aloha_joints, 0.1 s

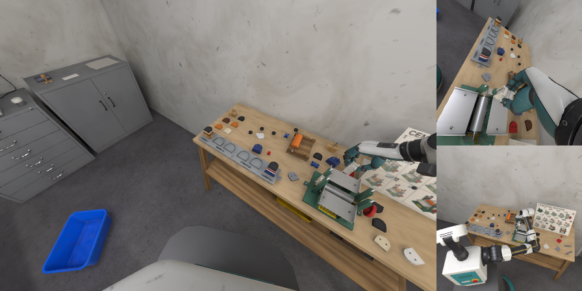R joints 22 58 97 84 -85 -37, 464 -429 220, 0 0 -100, 67 74 0, 17, tips 15 30 124, 22 62 125, 4 62 126, -13 56 122, -28 58 109. Torso joints 388. Base. Camera 75 9 687, 64 13 -76, 19 -98 -1
[0.380, 1.018, 1.693, 1.469, -1.485, -0.646, 0.18, 0.015, 0.030, 0.124, 0.022, 0.062, 0.125, 0.004, 0.062, 0.126, -0.013, 0.056, 0.122, -0.028, 0.058, 0.109, 0.388, 0.000, 0.000, 0.000]

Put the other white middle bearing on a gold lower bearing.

[0.381, 1.016, 1.694, 1.467, -1.487, -0.644, 0.02, 0.018, 0.051, 0.116, 0.020, 0.050, 0.121, 0.005, 0.053, 0.122, -0.013, 0.055, 0.122, -0.028, 0.058, 0.109, 0.388, -0.018, -0.030, 0.017]
